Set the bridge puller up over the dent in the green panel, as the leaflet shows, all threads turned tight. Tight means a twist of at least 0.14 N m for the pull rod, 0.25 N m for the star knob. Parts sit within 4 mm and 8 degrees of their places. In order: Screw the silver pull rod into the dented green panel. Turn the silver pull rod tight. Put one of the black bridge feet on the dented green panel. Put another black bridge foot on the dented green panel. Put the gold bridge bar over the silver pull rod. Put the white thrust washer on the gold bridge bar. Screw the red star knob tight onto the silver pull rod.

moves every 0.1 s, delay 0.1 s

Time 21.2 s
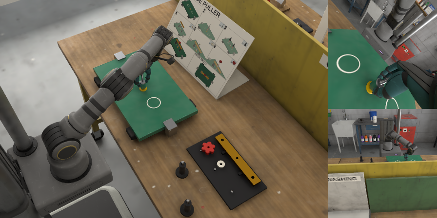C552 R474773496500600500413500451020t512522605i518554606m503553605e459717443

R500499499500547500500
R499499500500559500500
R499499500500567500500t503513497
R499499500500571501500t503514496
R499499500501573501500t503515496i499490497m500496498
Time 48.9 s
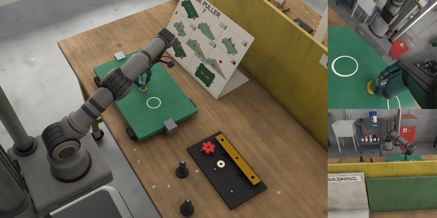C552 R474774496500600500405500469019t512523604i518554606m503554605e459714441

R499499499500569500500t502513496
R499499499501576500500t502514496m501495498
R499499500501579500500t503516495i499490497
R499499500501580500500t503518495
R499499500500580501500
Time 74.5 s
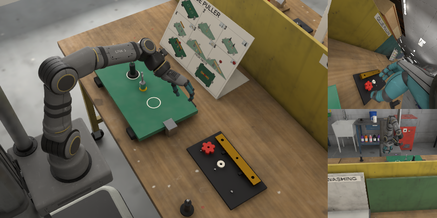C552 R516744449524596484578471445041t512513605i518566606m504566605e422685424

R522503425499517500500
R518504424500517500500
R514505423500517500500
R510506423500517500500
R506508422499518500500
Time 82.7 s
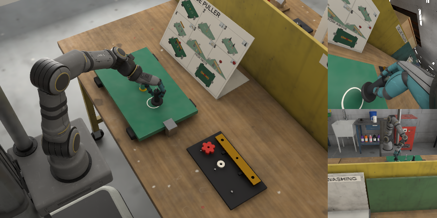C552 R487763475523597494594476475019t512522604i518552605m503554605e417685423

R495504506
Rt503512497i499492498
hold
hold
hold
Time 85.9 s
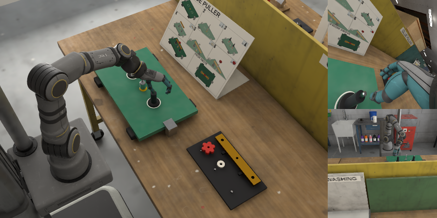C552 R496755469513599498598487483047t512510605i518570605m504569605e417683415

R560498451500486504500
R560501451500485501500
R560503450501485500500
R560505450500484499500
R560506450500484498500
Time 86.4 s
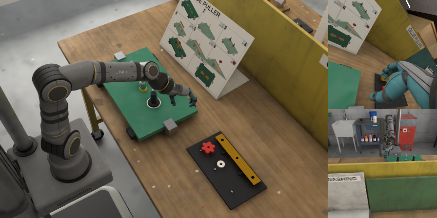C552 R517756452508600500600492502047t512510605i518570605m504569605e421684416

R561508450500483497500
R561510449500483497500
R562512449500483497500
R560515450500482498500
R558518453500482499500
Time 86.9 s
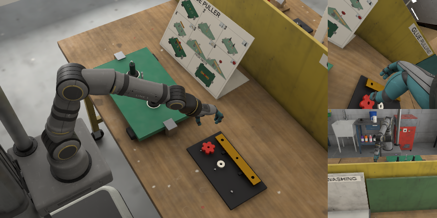C552 R539760433510599501597490523047t512510605i518570605m504569605e437689418

R556521455500481501500
R551523460499482503500
R546525465499482505500
R537527472498484507500
R529527478498487508500
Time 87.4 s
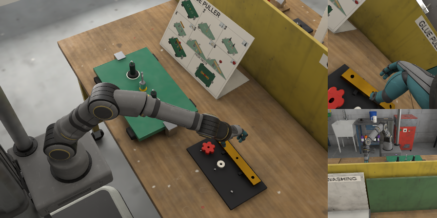C552 R558768418505600502590495544047t512510605i518570605m504569605e458702410

R518521485
hold
R503505497499498501500
hold
hold
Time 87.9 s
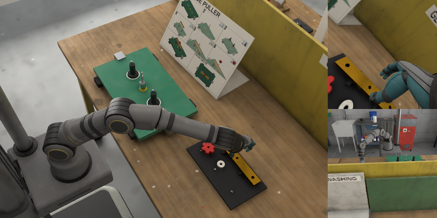C552 R562773414500600500586500551047t512510605i518570605m504569605e465711408

hold
R500509500
R500518500
R500527500
R500531501
R500529501
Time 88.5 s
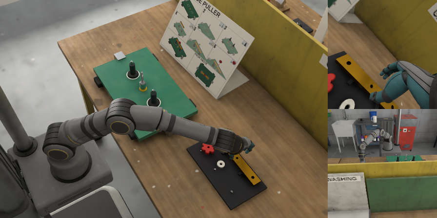C552 R562778414500600500586500551047t512510605i518570605m504569605e466712407

R500523501
R500516500e504505502
hold
hold
hold
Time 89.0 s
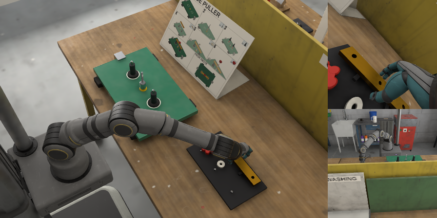C552 R563785415500600500586500551047t512510605i518570605m504569605e468714408

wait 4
R499499500
hold
hold
hold
Rt500504500i500497500m500498500
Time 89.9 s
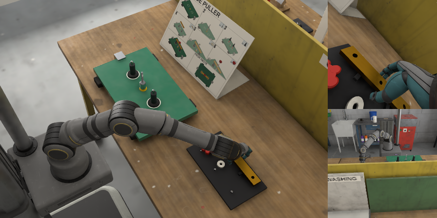C552 R562786414500600500586500551047t512510605i518570605m504569605e468714408

Rt500507500i500495500m500495500
Ri500495500
Rt500505500i500495500m500495500
Rt500504500i500495500m500495500
Rt500504500i500495500m500495500
Rt500504500i500495500m500495500
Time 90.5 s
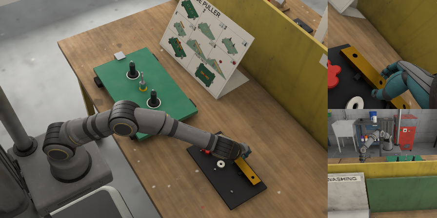C552 R562786414500600500586500551032t513518605i518562605m504562605e468714408

Rt500502500i500499500m500501500
R500500500t501506498i500496499m500499499
Rt501512497i500493498m500497499
R500499501t501516495i500489497m500494498
R500492501
R499484502t501516496m500494499
R493475506501500498500
R486469511502500496500
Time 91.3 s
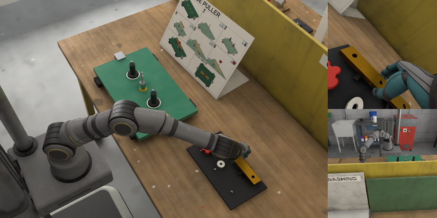C552 R562784415500600500586500551027t513520604i518560605m504560605e467712408

R477467520503500495500
R469466527504500494500
R462467534504500495500
R455468540504500495500
R451469544
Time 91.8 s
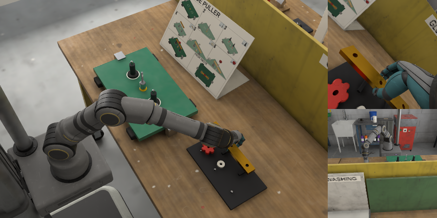C552 R553772423507600504586492550027t513520604i518559605m504560605e454698410

R449471546
R447473547
R447475548
R446477549
R446479549
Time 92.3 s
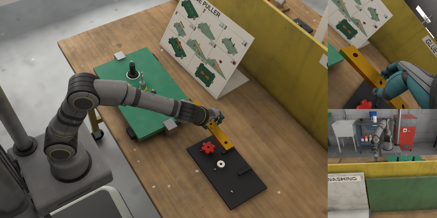C552 R534762441510599506586489550027t513520604i518559605m504560605e435687414

R446480549
R446481550
R446483550
R446484550
R446485550
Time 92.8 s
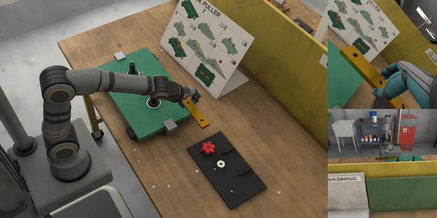C552 R514755459509599505586489550027t513520604i518559605m504560605e419683413

R446486551500500501500
R446487551
R447489552499500502500
R449491551499500503500
R452494548498500504500
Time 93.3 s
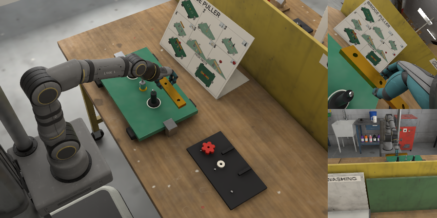C552 R494751478508600505586490551027t513520604i518559605m504560605e412683412

R456497543498500504500
R460501538497500505500
R466504531497500505500
R473507523497500505500
R482507515
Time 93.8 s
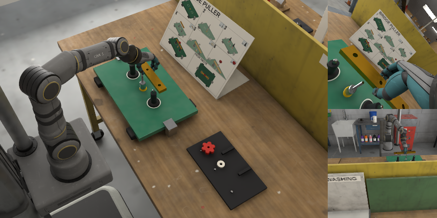C552 R478751493503600501586497551027t513520604i518559605m504560605e413683415

hold
hold
hold
hold
hold
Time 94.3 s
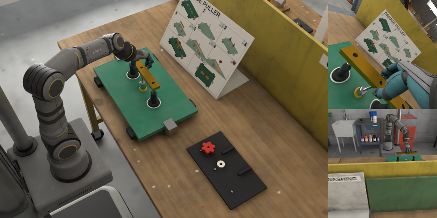C552 R474752496501600500586500551027t513520604i518559605m504560605e414683416

R501502500499500499500
R501506500498500498500
R500508500
R500508500498501499500
R500507500
R501506500
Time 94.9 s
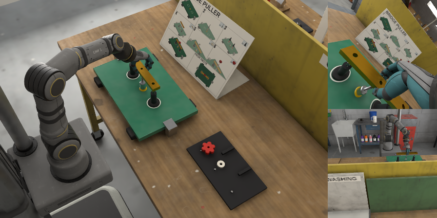C552 R474755496502600498586499551027t513520604i518559605m504560605e415683417

R501506499t502515496m500494497
R501505499
hold
hold
hold
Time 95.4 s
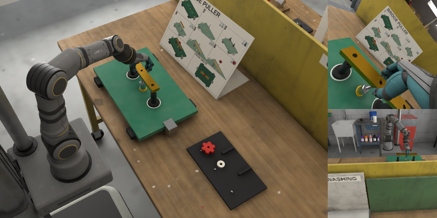C552 R474757496502600497587500550027t513520604i518559605m504560604e416683417

hold
hold
hold
hold
R501499500
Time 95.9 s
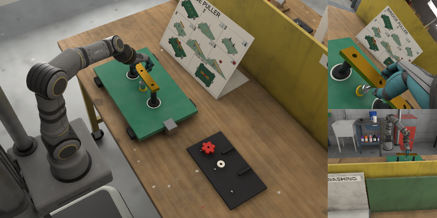C552 R474757496502600497587500550027t513520604i518559605m504560604e416683417

hold
hold
R501502499502499502500
R502505499503498503500
R502507498504498504500
R501508499
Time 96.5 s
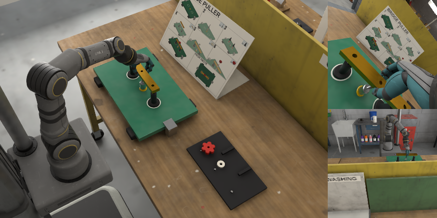C552 R474758496500600499586500551027t513520604i518559605m504560604e416683417

R501509499
R501509499
R501509499
R501509499
R500509499
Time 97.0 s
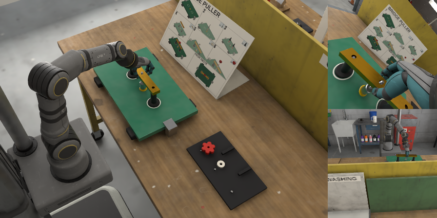C552 R474762496499600501586501552027t513520604i518559605m504560604e417683418

R500508500
R500505500
hold
hold
hold
R501500500t500512497i499492498m500496499
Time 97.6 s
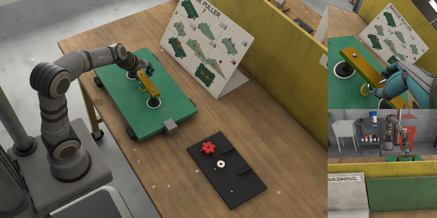C552 R474764496499600501586501552029t513518605i518560605m504560605e418684418

Rt500504500i500497500m500499500
R501499500t500499500i500501500m500501500
R501497499t500499500i500501500m500501500
R501490499t500499500i500502500m500502500
R501481499t500498500i500502500m500503500
R505472496501500499500t500498500i500503500
R512468490501500497500i500502500m500501500
R524473480502500495500t500498500
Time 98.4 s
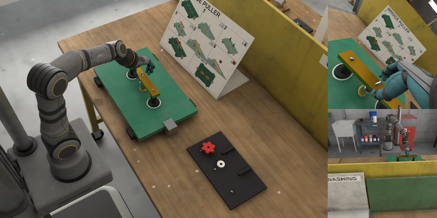C552 R475757495499600502586500552035t513516605i518564605m504564605e415683416

R535482469503499493500
R544492458503499493500m500501501
R549498451503498494500t500499500i500501500
R550502445502498496500
R549504442501498497500
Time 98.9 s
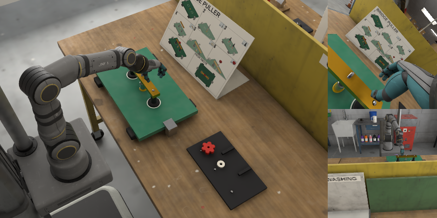C552 R490753481507600505584492553038t513515605i518564605m504565605e412683413

R547507439500498498500
R546509437500497498500
R545511437500497499500
R546511438500497499500
R547513440500497499500
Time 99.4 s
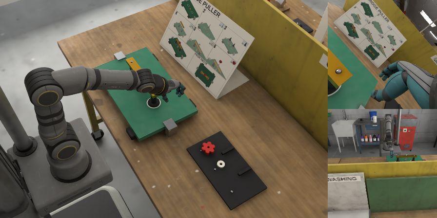C552 R507757459508600506582490556038t513514605i518565605m504565605e417683411

R549514441500497499500
R549515442500496499500
R549517443
R549518444500496499500
R549520444499497499500
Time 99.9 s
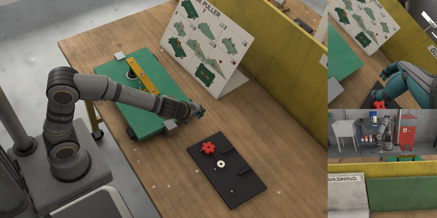C552 R525762437508600506580490559038t513514605i518565605m504565605e431686414

R548522445499496501500
R546524447498497502500
R542526452497497504500
R537527457496497504500
R531527465495497505500
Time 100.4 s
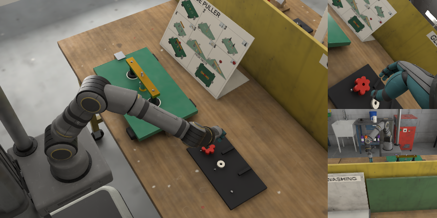C552 R542771418504600504578494563038t513514605i518565605m504565605e451696413

R524526473496498504500
R516520482497499503500
hold
hold
hold
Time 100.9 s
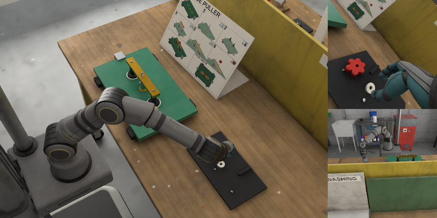C552 R548778411500600501576500564038t513514605i518565605m504565605e460703411

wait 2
R500507500
R500515500
R500522500
R500524500
R500522501
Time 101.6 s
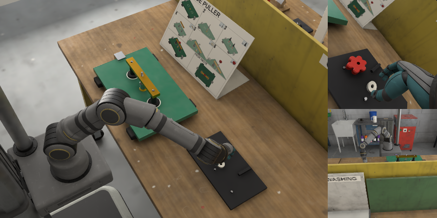C552 R548782411500600500577500564038t513514605i518565605m504565605e461705411

R500518500
R500513500
hold
hold
Rt499496500
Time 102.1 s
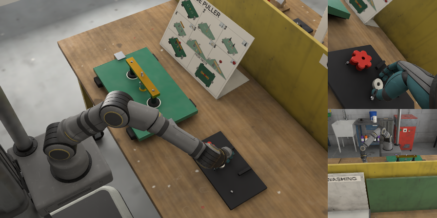C552 R548788411500600500577500564035t513517604i518565605m504564605e462706410

Rt499495500
hold
Rt499500501i500497500m500497500
Rt499502501i500495500m500495500
Rt499503500
Rt499504500i500495500m500495500
Rt499504500i500495500m500495500
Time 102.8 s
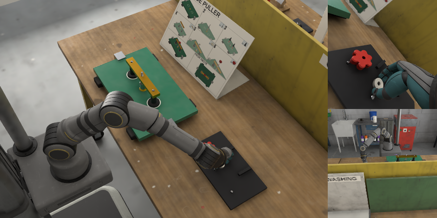C552 R548788411500600500577500564028t513519604i518560605m504559605e462706410

Ri500495500m500495500
Rt499505500i500495500m500495500
Rt499501500i500499500m500499500
Rt500506498i499498499m500499499
Rt500510497i499495498m500498498
R500501500t500513497i499494498m500497499
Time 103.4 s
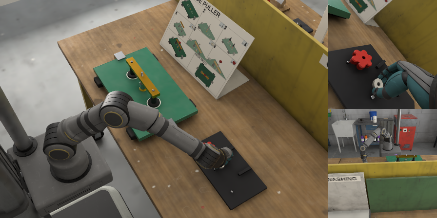C552 R548788411500600500577500564023t513521604i518556605m504555605e462707410

R500494501
R500485501500499499500m500497499
R498474503502499498500t500510498i500493499
R495464506503499496500
R490456510506499493500
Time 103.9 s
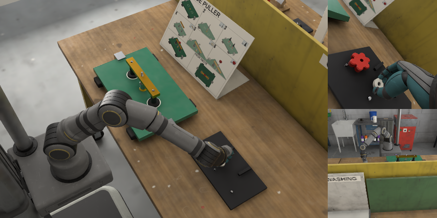C552 R547782411501600501576498565022t513522604i518556605m503556605e460704410

R486450514508498491500
R481446519509496490500
R476443524510494489500
R471443530511493489500
R467445535510491490500
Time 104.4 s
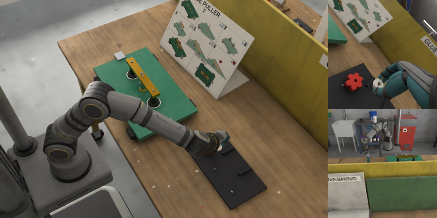C552 R541763419514598513572481567022t512522604i518556606m503556605e447693409

R463449540509489492500
R461453544507487495500
R458459547504486497500
R457464550502484499500t502510498
R455469552500483501500
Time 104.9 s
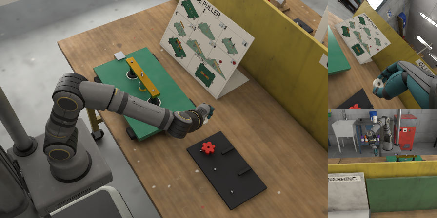C552 R526745435519595524559470575022t513522604i518556606m503556605e430685410

R454474554499482501500
R454479556499482501500
R454483557499481501500
R455488559499480501500
R456492560499480501500
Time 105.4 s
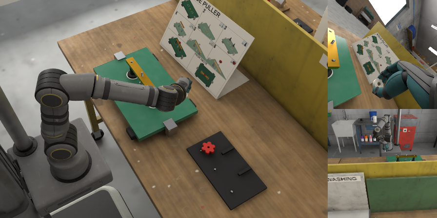C552 R509737456512596526540471587022t513522605i518556606m503556605e420683411

R457497561500479501500
R457501561500479501500
R456507560498478501500
R454511558495478501500
R454517554491478501500
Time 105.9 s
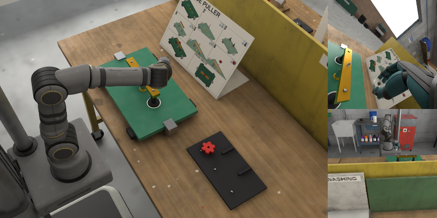C552 R492738479504597526515474595022t513522605i518556606m503556605e419683413

R456521548487479501500
R460525541485481500500
R465527534484483500500
R472528526485486499500
R479527519487488499500
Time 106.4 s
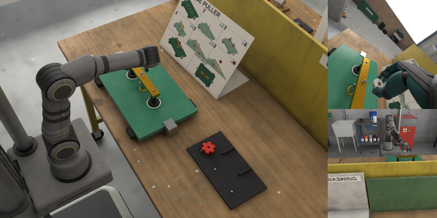C552 R477747494499600508491492599022t513522605i518556606m503556605e423684417

R487519511
hold
R498504502498498500500
hold
R500500500
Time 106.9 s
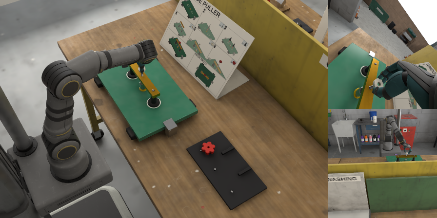C552 R474752496500600501484499599022t513522605i518556606m503556605e425685420

hold
R500501499
R501504499500500503500
R502507499500500505500
R502508499500500505500
R502508499500500504500
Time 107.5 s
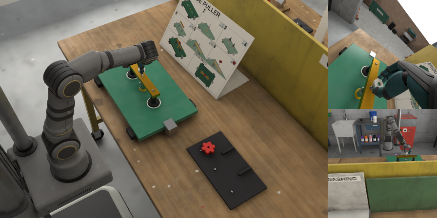C552 R474753496496600500484499599022t513522605i518556606m503556605e427685421

R501507499
R501507499
R501507499
R501507499
R501507499
